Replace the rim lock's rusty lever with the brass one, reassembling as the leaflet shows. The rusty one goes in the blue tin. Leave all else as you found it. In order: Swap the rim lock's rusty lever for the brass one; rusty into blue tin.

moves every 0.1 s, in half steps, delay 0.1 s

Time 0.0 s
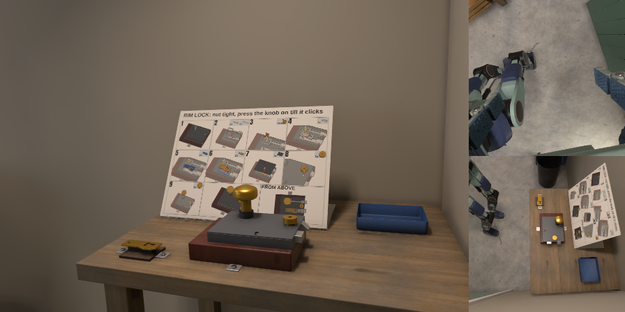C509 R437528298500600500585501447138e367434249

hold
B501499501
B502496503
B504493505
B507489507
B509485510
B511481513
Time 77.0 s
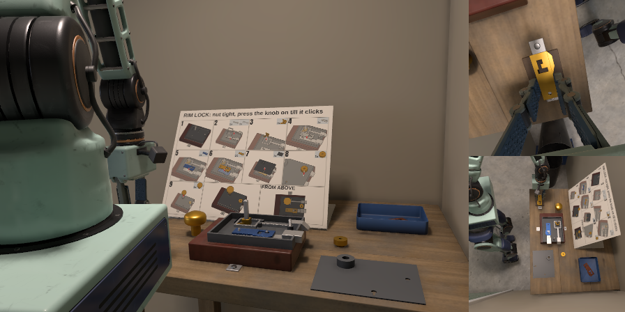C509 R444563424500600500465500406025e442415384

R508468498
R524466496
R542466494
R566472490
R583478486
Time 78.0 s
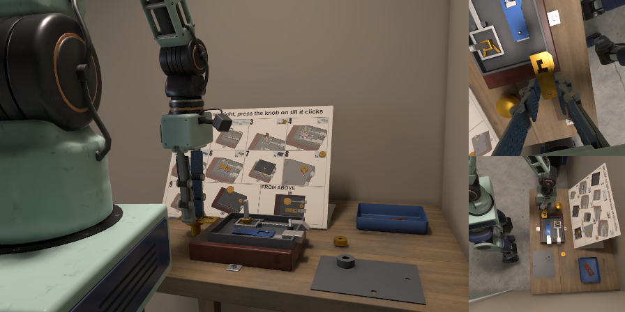C509 R479550418499600500465500406025e456409372

R591488486
R582498489499500496500
R564512491
R540524494
R520530497
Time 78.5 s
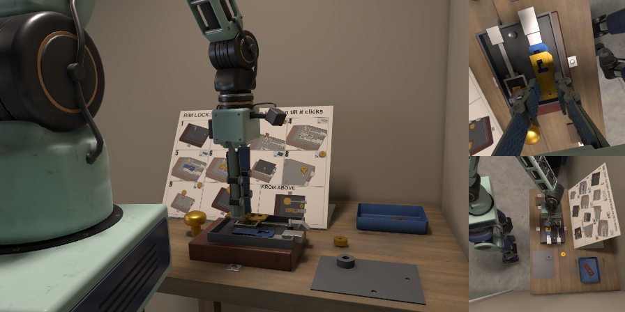C509 R499551415500600500465500406025e464411375

R508524500
R502514501
hold
hold
hold
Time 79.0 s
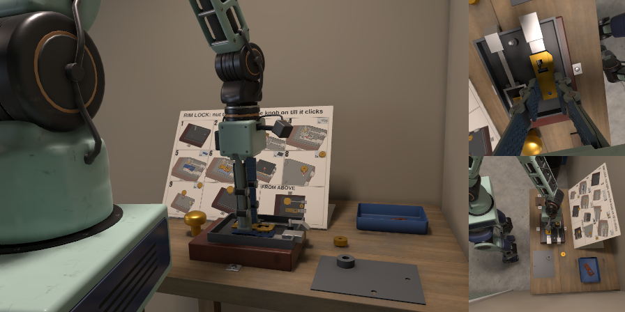C509 R500554415501600500465500406025e466413377

R500500500
R500502500
R500506500500500502500
R500506500
R502506500
R500506500
R500506500
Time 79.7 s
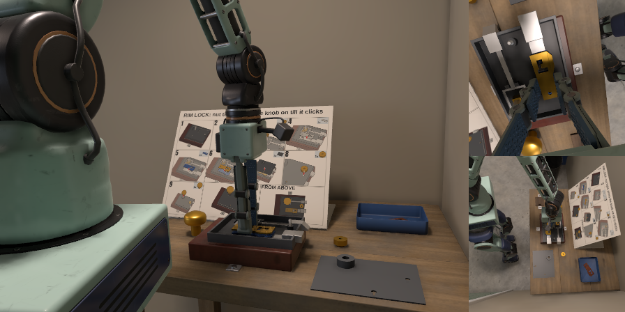C509 R500556415500600500465500406025e467413378

hold
hold
hold
R500500500500500500510
R500500500500500500508
hold
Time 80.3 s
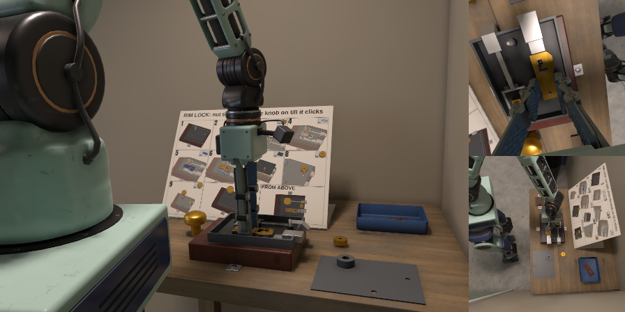C509 R500557415500600500465500406029e467414379

hold
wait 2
R500494500
R500486500
R500474500
R504464499500500500503
